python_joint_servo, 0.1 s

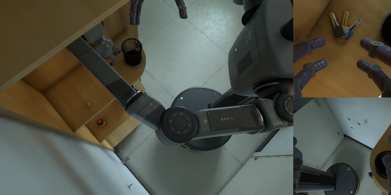R joints 62 54 -22 121 131 -90 87, 470 -74 1437, -14 80 -59, 95 -7 -32, 151, tips 22 -87 176, 22 87 176, -22 87 176, -22 -87 176. L joints 98 17 -93 60 -79 89 -146, 700 -39 1203, 1 -12 -99, -99 16 -3, 58, tips 22 39 175, 22 -38 175, -22 -37 175, -22 38 175. Torso joints 770. Camera 493 406 2005, 1 -31 -95, -100 -4 0
right.servo_j([1.091, 0.950, -0.385, 2.107, 2.278, -1.563, 1.519])
right.gripper.move(0.151)
right.move_thumb(0.022, -0.087, 0.176)
right.move_index(0.022, 0.087, 0.176)
right.move_middle(-0.022, 0.087, 0.176)
right.move_ring(-0.022, -0.087, 0.176)
left.servo_j([1.715, 0.302, -1.615, 1.051, -1.370, 1.545, -2.549])
left.gripper.move(0.058)
left.move_thumb(0.022, 0.039, 0.175)
left.move_index(0.022, -0.038, 0.175)
left.move_middle(-0.022, -0.037, 0.175)
left.move_ring(-0.022, 0.038, 0.175)
torso.move(0.770)

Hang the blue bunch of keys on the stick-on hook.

right.servo_j([1.091, 0.950, -0.385, 2.106, 2.278, -1.564, 1.518])
left.servo_j([1.727, 0.362, -1.621, 1.130, -1.361, 1.455, -2.400])
left.gripper.move(0.048)
left.move_thumb(0.022, 0.031, 0.174)
left.move_index(0.022, -0.030, 0.174)
left.move_middle(-0.022, -0.029, 0.174)
left.move_ring(-0.022, 0.030, 0.174)
